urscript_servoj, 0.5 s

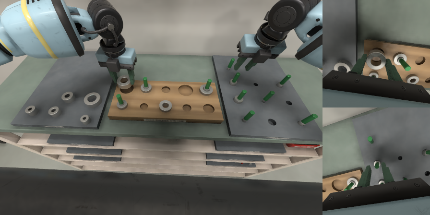R joints 110 45 -75 92 75 -90 46, 604 -277 104, 25 -1 -97, -4 -100 0, 30. L joints 120 32 -94 90 -88 88 -127, 551 159 71, 1 1 -100, -9 -100 -1, 53. Torso joints 405. Base. Head 3 56. Camera 185 3 438, 56 3 -83, 4 -100 0
servoj([1.9143, 0.7914, -1.3054, 1.5988, 1.3018, -1.5765, 0.8090]) # right
rq_move(185) # right
servoj([2.0872, 0.5580, -1.6362, 1.5766, -1.5394, 1.5310, -2.2181]) # left
rq_move(131) # left
set_torso([0.405])
set_base([0.000, 0.000, 0.0000])
set_head([0.0448, 0.9779])

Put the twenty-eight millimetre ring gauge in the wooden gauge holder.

servoj([1.8989, 0.7927, -1.3089, 1.5996, 1.2902, -1.5616, 0.8098]) # right
servoj([2.0615, 0.5575, -1.6425, 1.5802, -1.5571, 1.5038, -2.2130]) # left
rq_move(154) # left
